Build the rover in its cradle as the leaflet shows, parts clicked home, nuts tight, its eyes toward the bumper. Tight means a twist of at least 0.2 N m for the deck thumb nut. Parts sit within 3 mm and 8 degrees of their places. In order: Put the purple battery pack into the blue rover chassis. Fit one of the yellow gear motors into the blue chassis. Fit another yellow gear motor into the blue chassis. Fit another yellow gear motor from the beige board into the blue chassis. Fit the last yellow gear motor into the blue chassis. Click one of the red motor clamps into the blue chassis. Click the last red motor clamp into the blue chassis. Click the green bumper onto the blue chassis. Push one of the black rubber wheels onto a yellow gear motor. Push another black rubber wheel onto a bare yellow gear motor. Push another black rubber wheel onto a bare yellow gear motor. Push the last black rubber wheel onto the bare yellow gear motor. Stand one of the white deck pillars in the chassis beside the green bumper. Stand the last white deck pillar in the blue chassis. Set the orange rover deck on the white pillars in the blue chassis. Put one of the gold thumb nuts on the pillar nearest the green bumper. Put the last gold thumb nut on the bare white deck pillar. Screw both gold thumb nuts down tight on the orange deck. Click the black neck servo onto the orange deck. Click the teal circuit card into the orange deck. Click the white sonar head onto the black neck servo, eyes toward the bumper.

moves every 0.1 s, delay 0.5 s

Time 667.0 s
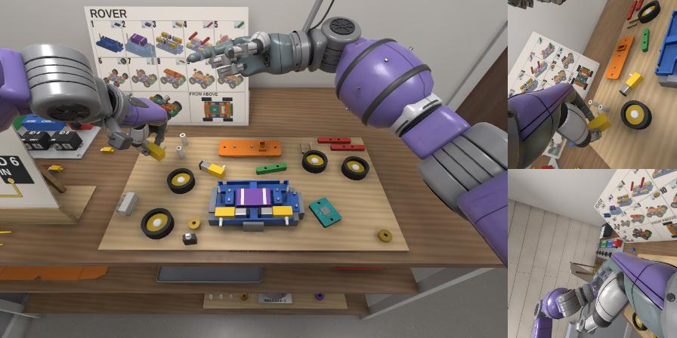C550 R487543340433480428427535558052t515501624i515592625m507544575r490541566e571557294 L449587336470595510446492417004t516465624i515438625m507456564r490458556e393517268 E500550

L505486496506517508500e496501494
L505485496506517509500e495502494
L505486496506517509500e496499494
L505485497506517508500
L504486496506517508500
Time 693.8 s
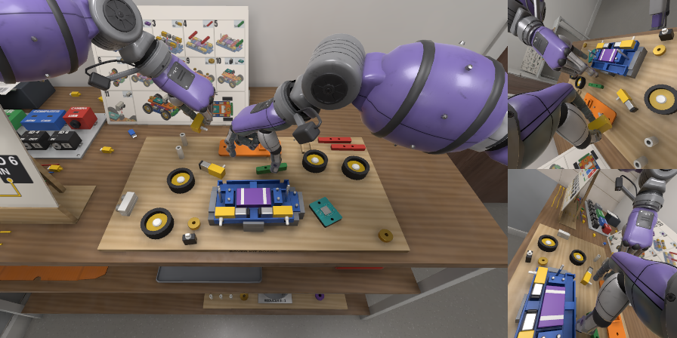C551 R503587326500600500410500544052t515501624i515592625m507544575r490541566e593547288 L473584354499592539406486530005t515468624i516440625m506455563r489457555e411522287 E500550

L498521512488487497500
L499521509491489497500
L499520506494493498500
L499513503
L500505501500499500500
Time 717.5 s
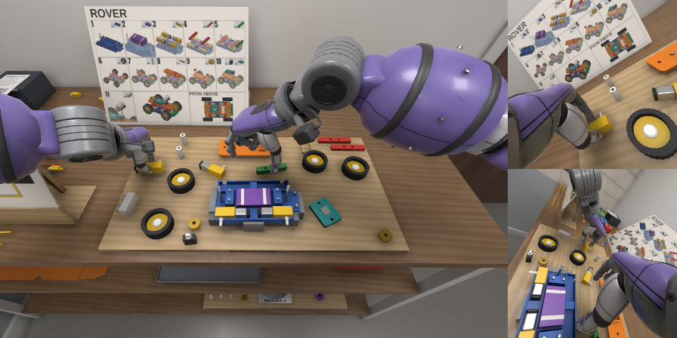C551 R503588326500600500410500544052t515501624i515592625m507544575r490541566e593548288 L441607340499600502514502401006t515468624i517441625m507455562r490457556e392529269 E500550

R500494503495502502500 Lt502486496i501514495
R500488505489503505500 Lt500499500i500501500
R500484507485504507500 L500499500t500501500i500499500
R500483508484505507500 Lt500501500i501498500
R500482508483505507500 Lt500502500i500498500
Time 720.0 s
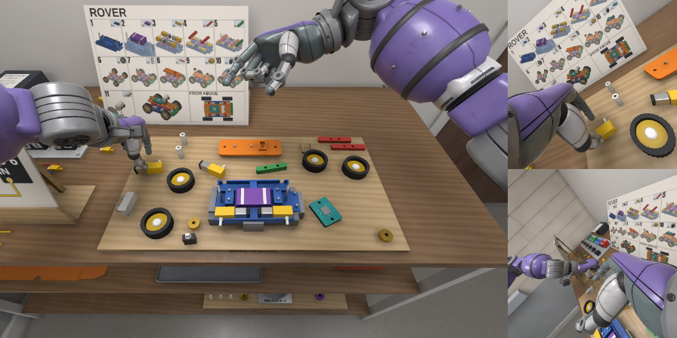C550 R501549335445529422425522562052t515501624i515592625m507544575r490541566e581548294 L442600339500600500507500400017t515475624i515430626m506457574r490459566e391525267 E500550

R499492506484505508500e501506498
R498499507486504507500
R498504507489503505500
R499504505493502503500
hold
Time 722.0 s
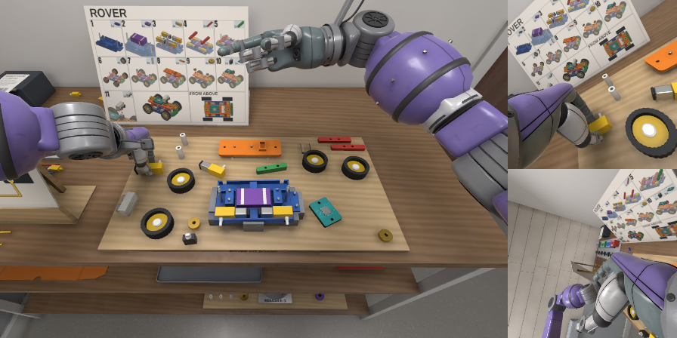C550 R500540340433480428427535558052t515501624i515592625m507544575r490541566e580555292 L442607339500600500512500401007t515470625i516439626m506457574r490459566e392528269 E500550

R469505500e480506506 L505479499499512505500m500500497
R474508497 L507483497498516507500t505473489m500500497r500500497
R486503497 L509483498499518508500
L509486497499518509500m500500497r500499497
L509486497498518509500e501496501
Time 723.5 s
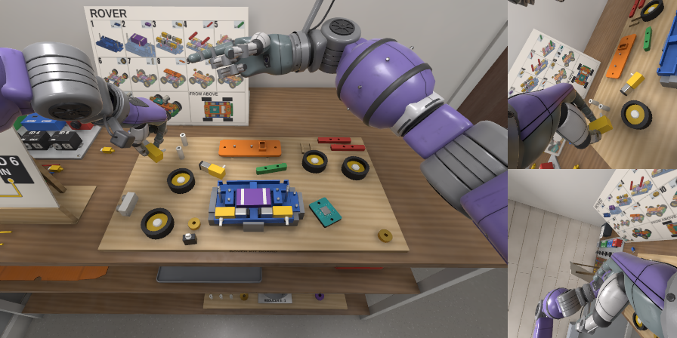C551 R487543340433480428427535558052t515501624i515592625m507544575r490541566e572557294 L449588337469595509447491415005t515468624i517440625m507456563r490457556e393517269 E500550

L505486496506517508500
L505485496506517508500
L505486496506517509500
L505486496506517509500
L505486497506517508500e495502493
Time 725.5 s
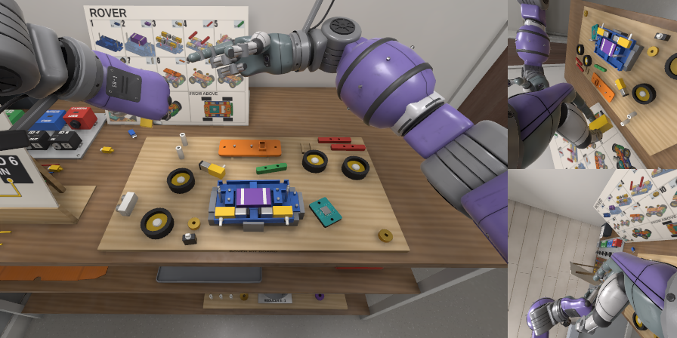C551 R487543340433480428427535558052t515501624i515592625m507544575r490541566e572557294 L458561333473563573406468492005t517468624i517440625m507456563r489457556e387514258 E500550

L503485498506518508500e497505496
L503485498506517508500
L503487498506517508500
L504486498506517508500
L503485498506518509500
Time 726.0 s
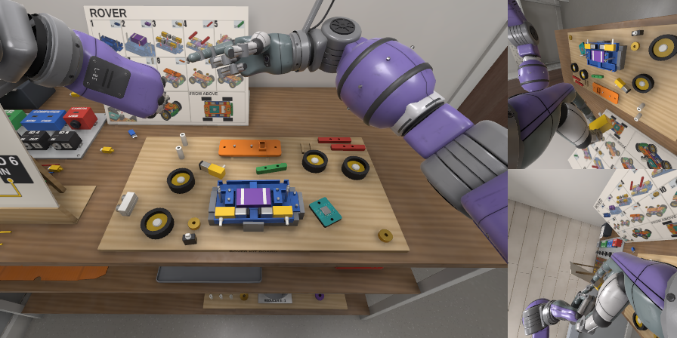C551 R487543340433480428427535558052t515501624i515592625m507544575r490541566e572557294 L460555332487552584412455514005t517468624i517440625m507456563r489457556e386514255 E500550

L503485498506517509500
L503485499506517508500
L503485499506517508500
L503485499506518508500
L504487499506518509500
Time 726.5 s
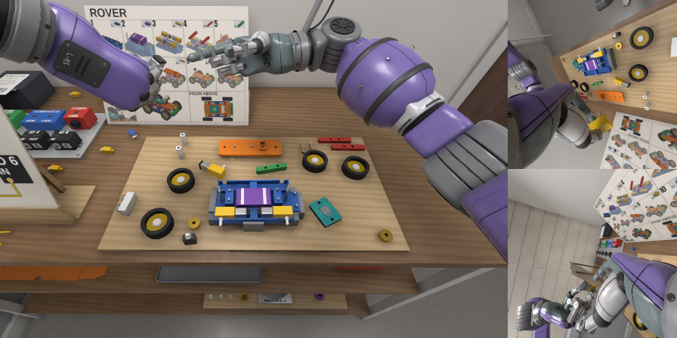C550 R487542340433480428427535558052t515501624i515592625m507544575r490541566e572557294 L463546331510541591429439535005t517468624i517440625m507456563r489457556e385515253 E500550

L504489499507517508500e502494501
L506493498508517507500
L507496497509517506500
L508502497509517506500
L509506497510517505500
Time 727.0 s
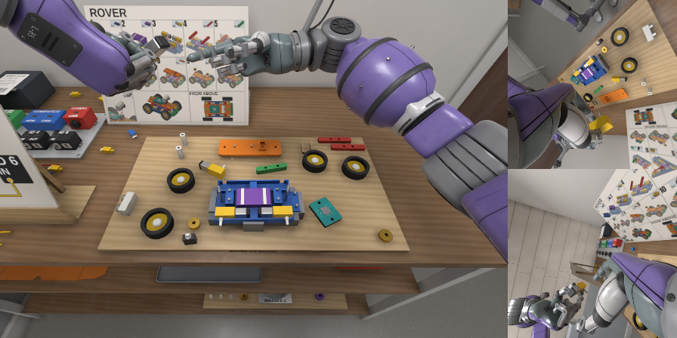C550 R487542340433480428427535558052t515501624i515592625m507544575r490541566e572557294 L465538330532535588453425547005t517468624i517440625m507456563r489457556e386514254 E500550

L510509497510516504500
L510509498510515503500
L513508505507511502500
L515507511504506501500
L511504509
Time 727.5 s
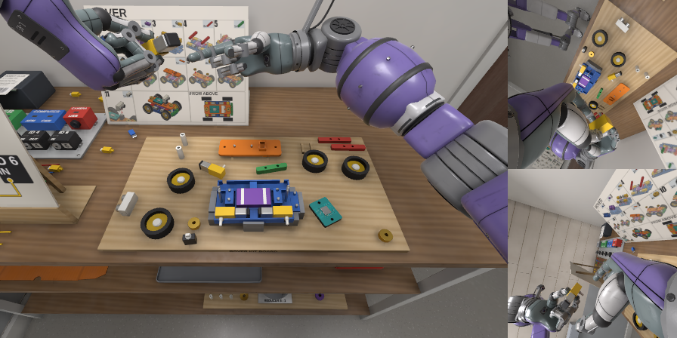C551 R487542340433480428427535558052t515501624i515592625m507544575r490541566e572557294 L470537328555526579476414545005t517468624i517440625m507456563r489457556e386514255 E500550

L504502503
hold
hold
R504496497506498497500
R507492495511497495500
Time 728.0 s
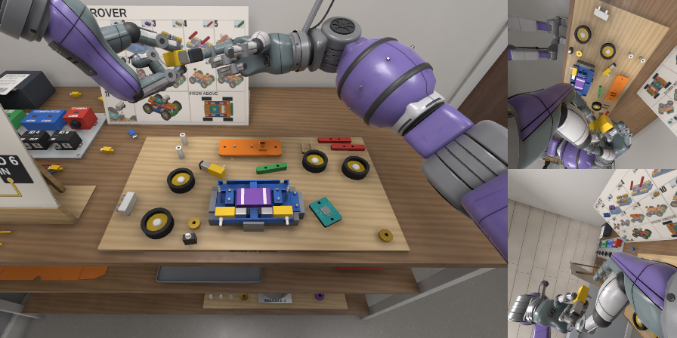C551 R487543340433480428427535558052t515501624i515592625m507544575r490541566e572557294 L477540330567520572486409538005t517468624i517440625m507456563r489457556e387515259 E500550

R509493493515496493500
R508500493516495493500 L500500500
R507506495518495492500
R505511496518495492500 L500499502499499500500
R504514496517495492500 L499495506496496499500
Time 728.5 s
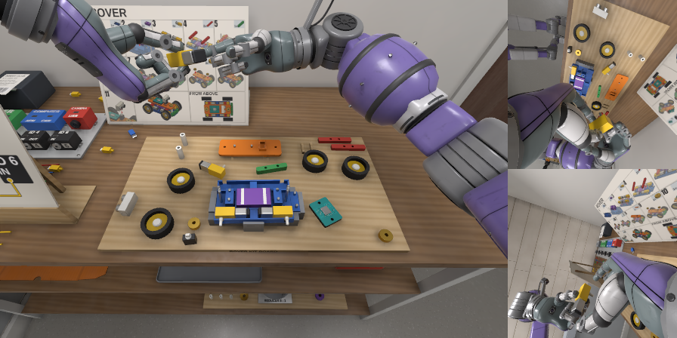C551 R489541339434488426427533559052t515501624i515592625m507544575r490541566e573554295 L477540330567520572486409538005t517468624i517440625m507456563r489457556e387515259 E500550

R504515496517494492500 L499491511492491498500e507490508
R504516496517494492500e504492501 L499491515489488497500e509487511
R504516496517495492500e506493500 L499495515488486496500e510488511
R503515496517495492500e506495498 L499503513487486496500
R503516495518495492500e507496498 L500510511487486496500
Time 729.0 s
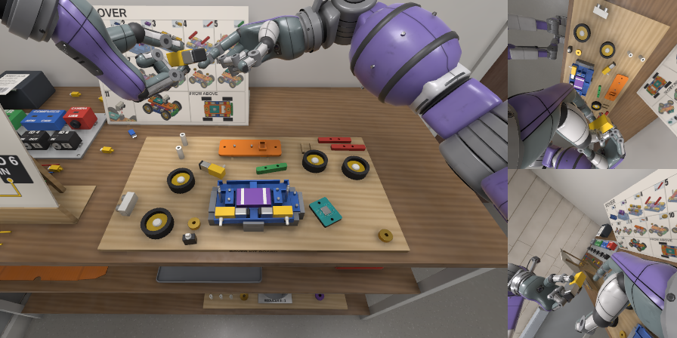C550 R492546336441520421425525562052t515501624i515592625m507544575r490541566e575549296 L477539332565521573485410540005t517468624i517440625m507456563r489457556e388515260 E500550

R503517495518495492500e508497498 L500516509487486496500
R504517495517495493500e509498497 L500520508487486496500
R503516495517495493500 L500521508487486496500
R503516495517495492500 L500521508487486496500
R503516495517495492500 L500522507487486497500
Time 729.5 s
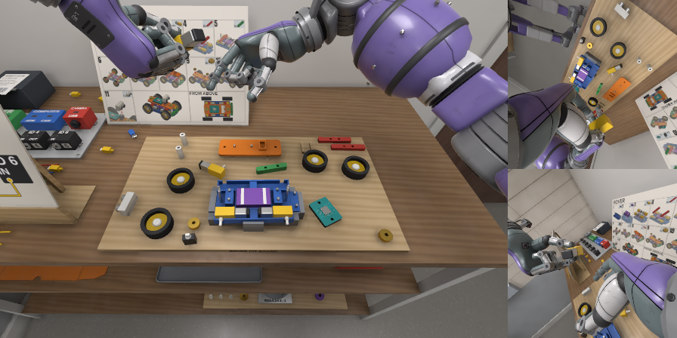C550 R494554334453548426423517561052t515501624i515592625m507544575r490541566e577547296 L476539338551533580470420552005t517468624i517440625m507456563r489457556e392510264 E500550

R503516494517495492500 L500521507488486497500t503474490i504528487
R503516494517495492500 L500521508487486496500
R503516494517495493500 L500520509487486496500
R503517494517495493500 L500521508487486496500
R504517493517495493500 L500521508488487496500e509502510
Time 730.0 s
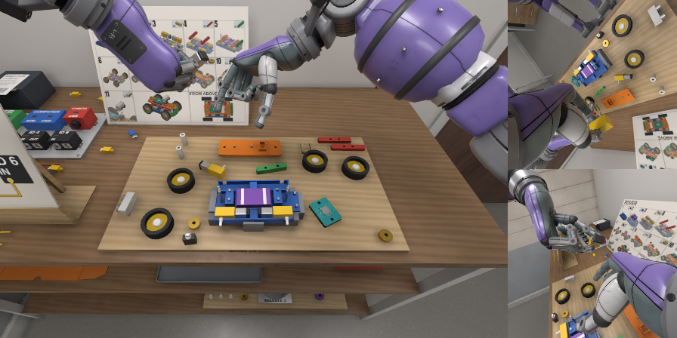C551 R497565332469577444419509557052t515501624i515592625m507544575r490541566e582546294 L475551343531551580449438559005t517468624i517440625m507456563r489457556e396511270 E500550

R504517492517495492500 L500522508488486496500
R505517492517495492500 L500522509487486496500
R505518492517495492500e511498494 L500522509487486496500
R505518493516495493500 L500521509487486496500
R504518494513496494500 L499521509487486496500
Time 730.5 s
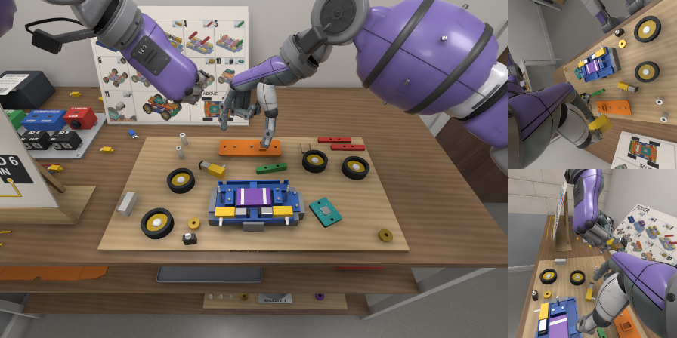C551 R499575329484594469414503552052t515501624i515592625m507544575r490541566e587546291 L474563347516567572430456556005t517468624i516441625m507456563r489457556e401513276 E500550

R503518496509498496500 L499522509487486496500
R501512498 L499521509488486496500
L500522510488486497500e512509511
L499521510488486497500e513509511
R500500500 L499522510487486496500t501473489e514512512
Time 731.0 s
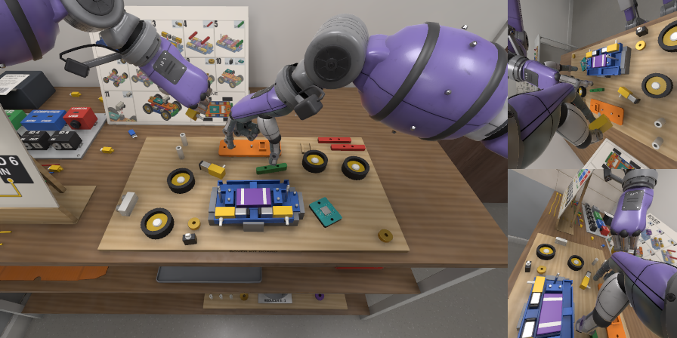C550 R502584327498600497410500545052t515501624i515592625m507544575r490541566e592546288 L474575351505582557414474545005t517468624i516441625m507456563r489457556e406517282 E500550

L499521510487486496500e514513511
L498521511487486496500e515515511
L498520512488486496500e516514511
L498521512488487496500
L499521513488487496500
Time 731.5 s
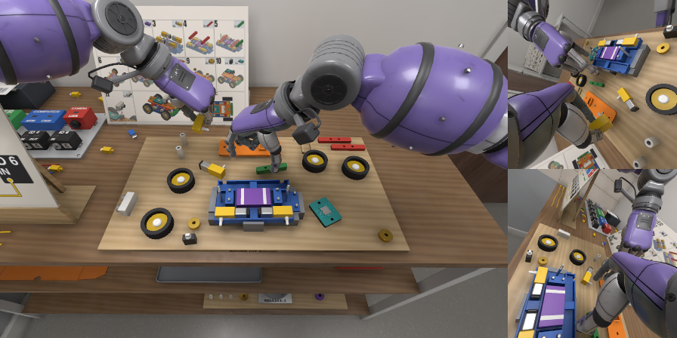C550 R503587326500600500410500544052t515501624i515592625m507544575r490541566e593548288 L473585355499592539405487528005t517468624i516441625m507456563r489457556e411521287 E500550

L498521513488486496500
L499521510491489498500
L499520506494493499500
L499514502
hold
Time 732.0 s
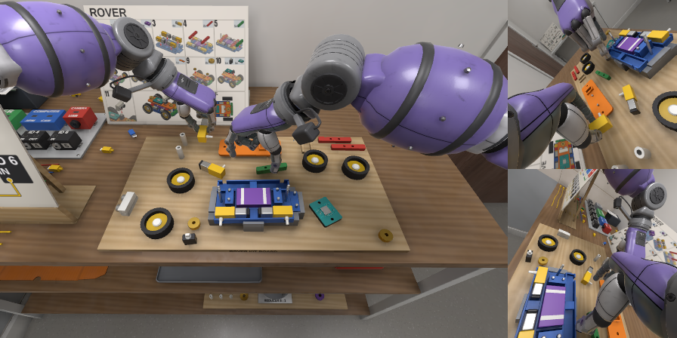C550 R503587326500600500410500544052t515501624i515592625m507544575r490541566e593548288 L472598361500599513400500503005t516468624i516441625m507456563r489457556e421531293 E500550

L500500500
hold
hold
hold
L502489499500496500500
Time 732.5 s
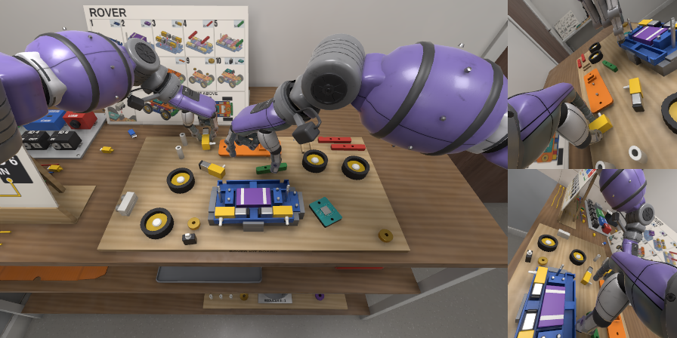C551 R503587326500600500410500544052t515501624i515592625m507544575r490541566e593548288 L472606363502600503400502491005t516468624i516441625m507456563r489457556e428538296 E500550

L504478496500492500500
L506475493500487500500
L508479490500483499500
L506484488500481499500
L501487487500480499500
L495490486499480499500
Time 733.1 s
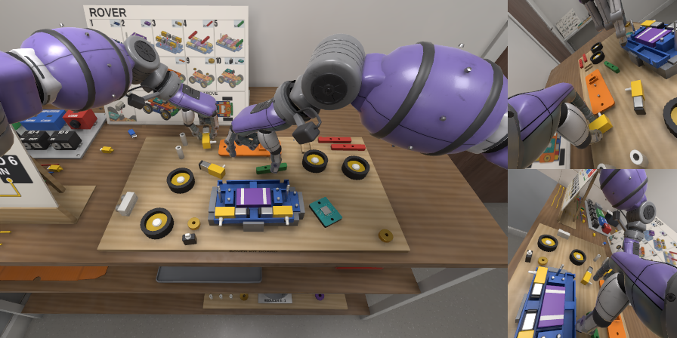C551 R503587326500600500410500544052t515501624i515592625m507544575r490541566e593548288 L473601363501600504401501486005t516468624i516441625m507456563r489457556e424534294 E500550

L489492486499480499500
L484495485499480500500e484475484
L482497485500480500500e484481484
L481498485500480500500e484484483
L481499485499480500500e486486484
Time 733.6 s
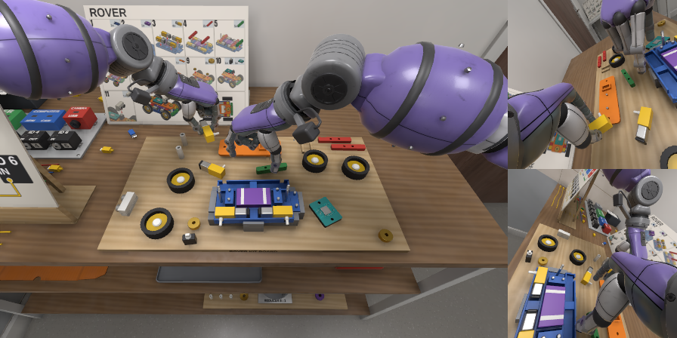C550 R503587326500600500410500544052t515501624i515592625m507544575r490541566e593548288 L474593357501600504411502454005t516468624i516441625m507456563r489457556e413521288 E500550

L481500486499480500500e486493485
L481502488500480500500e482504484
L480505490500479500500e479516484
L479506492500479500500e480522485
L479510493500480500500t501474490e483525487
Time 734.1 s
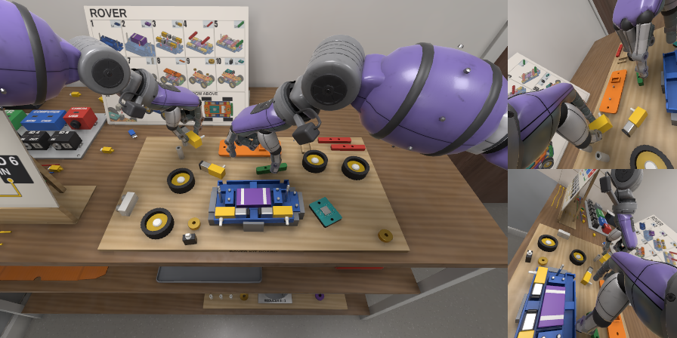C551 R503587326500600500410500544052t515501624i515592625m507544575r490541566e593548288 L465592349500600503433502426005t516468624i516441625m507456563r489457556e405511279 E500550

L479512494500480500500e486523489
L479512495500480500500
L480513495500480500500
L480514494500480500500
L481513495500481500500
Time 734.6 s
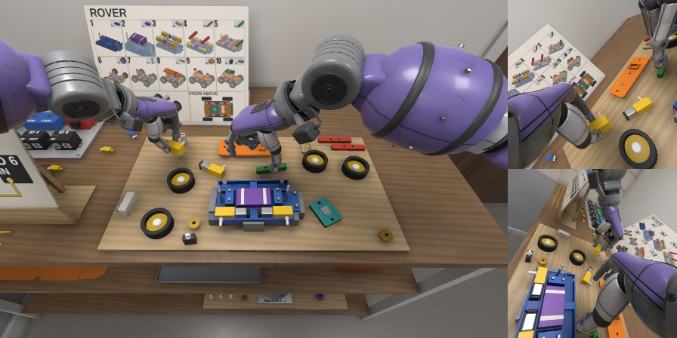C550 R503587326500600500410500544052t515501624i515592625m507544575r490541566e593547288 L455593344499600503461502408005t516468624i516441625m507456563r489457556e397515273 E500550

L485515496499485500500
L490517497499490500500
L496512498500495500500
hold
hold
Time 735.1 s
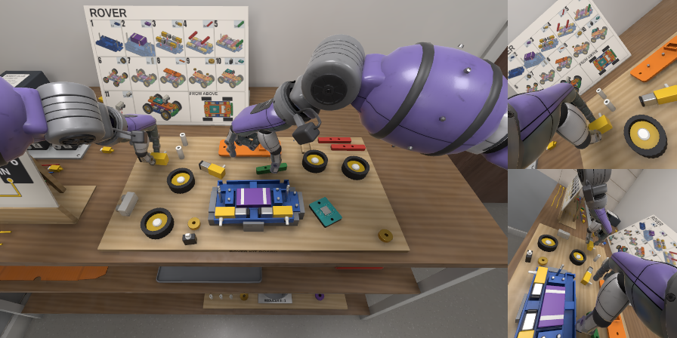C551 R503587326500600500410500544052t515501624i515592625m507544575r490541566e593548288 L445600341499600502496502400005t515468624i516441625m507456563r489457556e392525268 E500550

hold
hold
L500502500500498500500
L500503500500496500500
L501504500499496499500
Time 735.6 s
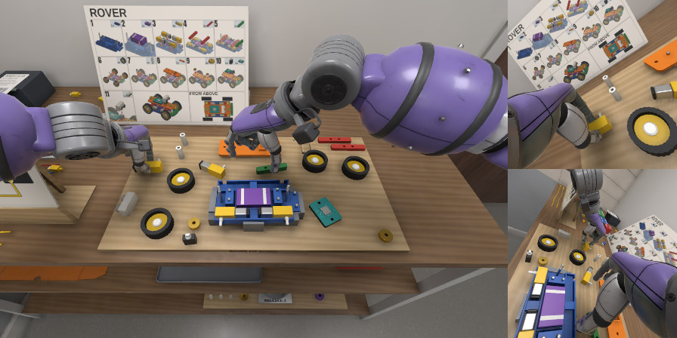C550 R503587326500600500410500544052t515501624i515592625m507544575r490541566e593548288 L441606340499600502509502400005t515468624i516441625m507456563r489457556e391528268 E500550

L501503500499497499500
hold
L500500500
hold
Lt503473490
R500497501497500501500 Lt502486496i503515495
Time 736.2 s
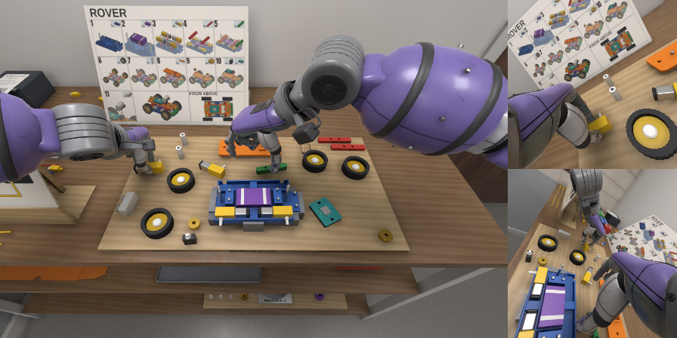C551 R503587326500600500410500544052t515501624i515592625m507544575r490541566e593548288 L441607339500600501514501401005t515468624i516441625m507456563r489457556e392529269 E500550

R500491504492502503500 Lt500499500i500500501
R500486506488504506500 Lt500501500i500499500
R500483507485505507500 L500500500t500501500i499499500
R500483508484505507500 Lt500502500i499499499
R500482508483505507500 Lt500502499i499498499
R500482507483505508500 L500499500t500506499i499493499m500500503r500502504e501497501
R500482506483504508500 L500497500t501504500m500501504r500501505e501495501
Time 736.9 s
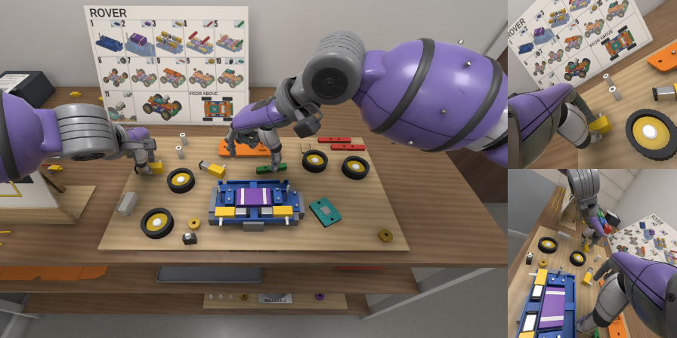C550 R503585327497600493411501546052t515501624i515592625m507544575r490541566e592547288 L442607340499600501514501401007t515470624i516439626m507456563r489457556e392529269 E500550

R501482506483504508500 L500494500m500501508r501501505
R501482506483505508500 L500493500t500500501r501501505
R500482506483505507500 L500490500500501500500r501501505
R500484505483505507500 L500489499499502500500t500499500m499499503r500501504
R500483505484505507500e495497503 L500490499t500501500m500500502
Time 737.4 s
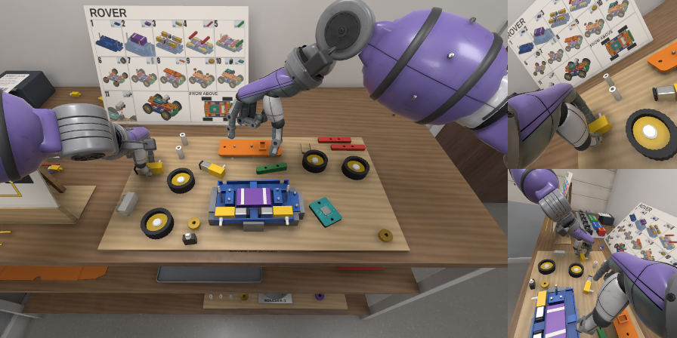C551 R502575330482592465415504553052t515501624i515592625m507544575r490541566e588547291 L442607340499600501514501401014t515474624i515435625m507456564r489458558e392528269 E500550

R501484505484505507500 L501491500500501500500t500501500m500500502
R501483506483505508500 L501494500500501500500m500500502
R500484505483505508500 L500497500
R500484504483505508500
R501484504483505507500
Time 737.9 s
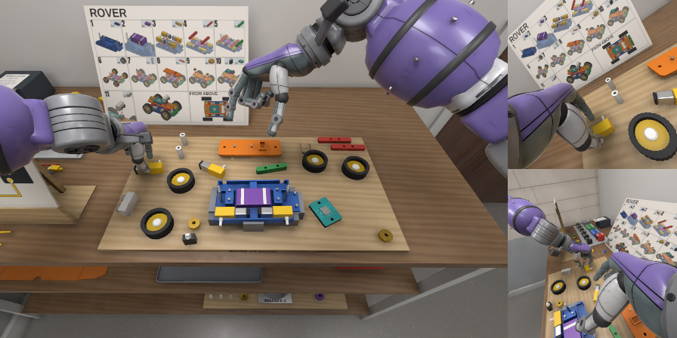C551 R502565332466573441419510558052t515501624i515592625m507544575r490541566e584546293 L441602339499600500513500401016t515475625i515431625m506456572r490459565e392526268 E500550

R501484505483505507500
R500483505483505507500
R499484504483505508500
R500484503483505508500
R500485503483505508500
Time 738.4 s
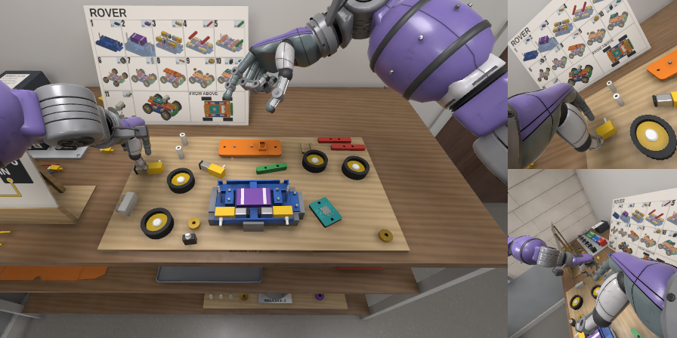C551 R501556334452548426423517561052t515501624i515592625m507544575r490541566e582547294 L442600339499600500512500401017t515476625i515431625m506457574r490460566e391525267 E500550

R500484504483505508500e502503498
R500486505483505507500
R500489506483505507500
R499496506485504507500
R498502507487504506500e494516498
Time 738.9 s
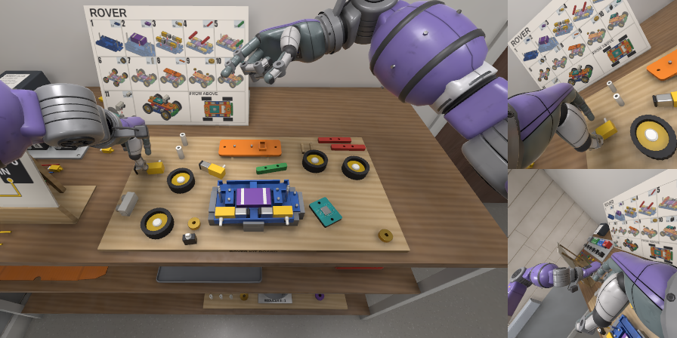C551 R501546335441516421425526561052t515501624i515592625m507544575r490541566e580550294 L442600339499600500512500401017t515476625i515431625m506457574r490460566e391525267 E500550

R498504506491503504500e493515499
R499503503
hold
hold
hold
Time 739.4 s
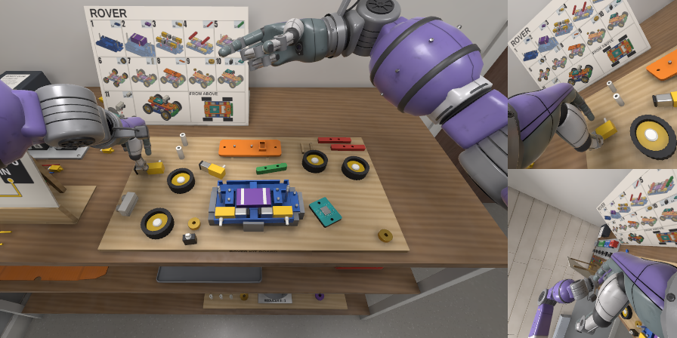C550 R500539339434486426427534559052t515501624i515592625m507544575r490541566e580554292 L442600339499600500512500401017t515476625i515431625m506457574r490460566e391525268 E500550

L500507500
L500515500t500496500i500502501
L500518500t500494500i500504501
L499515500i500505500
L499508500t500495500i501507500
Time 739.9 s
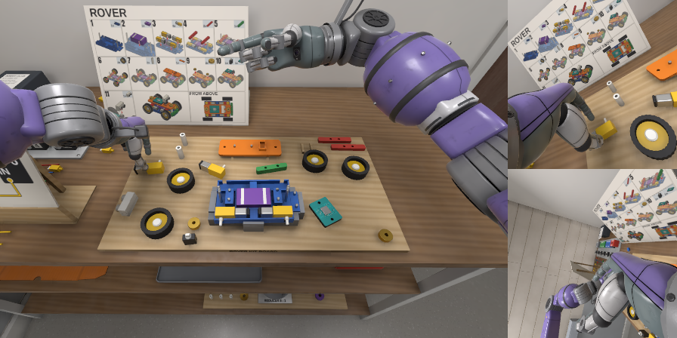C550 R500540340433480428427536558052t515501624i515592625m507544575r490541566e579556292 L442600339499600500512500401017t515476625i515431625m506457574r490460566e391525267 E500550

Lt500495500i501507500
Lt500495500i501506500
Lt500499499i500503499
Lt501489496i502513495m500500499r500500499
L500501500t503478492i504522491m500500497r500500497
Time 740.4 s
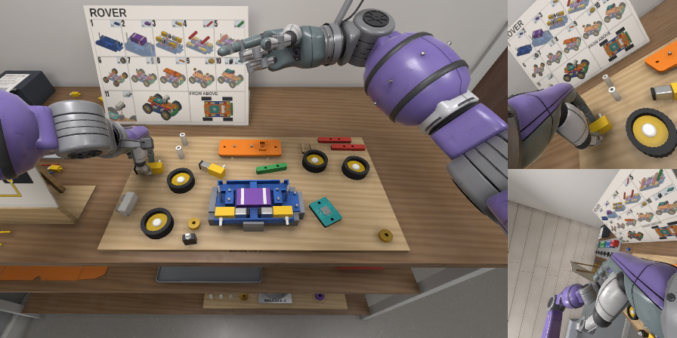C551 R500540340433480428427536558052t515501624i515592625m507544575r490541566e579556292 L441607339499600500512500401009t515470625i515435626m506457574r490460566e392528269 E500550

R497500501 L500499500t503471488i505527488
R485502502 L502490499500503501500m500500497r500500497
R473504504 L503481499499507503500m500500497r500500497e499487498
R470505501 L505479499499512505500t504473489m500500497e500484499
R475506497 L508483498499516507500m500500497r500500497
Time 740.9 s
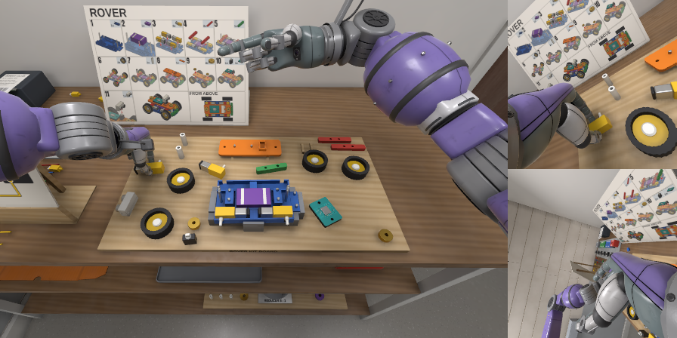C551 R500540340433480428427536558052t515501624i515592625m507544575r490541566e579556292 L441607339500600500512500401005t515468624i516440625m506456573r490459565e392529269 E500550

R486505497 L509485497499517508500
L509485497498518509500m500500497r500499497
R500500500 L509486497498518509500
L509486497498518508500
L508486497499519508500m500500497r500499498
